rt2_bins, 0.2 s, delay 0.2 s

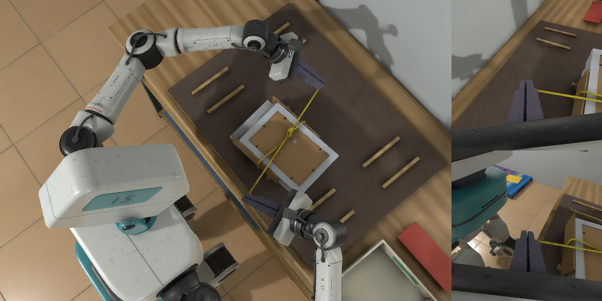R 309 -98 924, -30 78 -55, 93 36 0, 1. L 674 38 928, 43 -59 -68, -81 -59 1, 2. Base. Camera 162 -298 2160, 14 27 -95, 79 -61 -5

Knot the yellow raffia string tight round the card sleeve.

0 144 99 131 128 127 123 254 117 150 127 124 126 120 254 128 128 128
